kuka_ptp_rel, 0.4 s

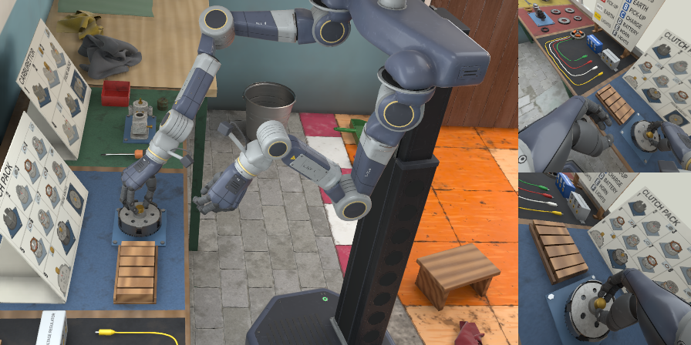R joints 14 80 -124 61 57 -27 61, 619 -49 78, 0 0 -100, 95 33 0, 17, tips 14 30 124, 24 63 125, 6 62 126, -10 43 56, -22 42 51. L joints -32 16 27 114 -4 -92 74, 497 117 223, 31 -64 -70, -56 -72 41, 13, tips 15 -33 124, 24 -61 125, 7 -61 125, -10 -41 66, -22 -39 59. Torso joints 701. Base. Camera 851 1349 1233, -30 -75 -59, -95 30 10

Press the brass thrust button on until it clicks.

R: PTP_REL {A1 0.49, A2 1.28, A3 0.51, A4 1.17, A5 1.22, A6 -0.79, A7 -0.91}
R: GRIP(12.4)
R: SET_thumb({thumb_x 0.9, thumb_y 5.0, thumb_z 0.1})
R: SET_index({index_x 0.0, index_y -1.9, index_z 0.2})
R: SET_middle({middle_x 0.0, middle_y -3.1, middle_z 0.1})
R: SET_ring({ring_x 0.1, ring_y -3.2, ring_z 10.1})
R: SET_little({little_x 0.6, little_y -3.0, little_z 9.1})
L: GRIP(12.9)
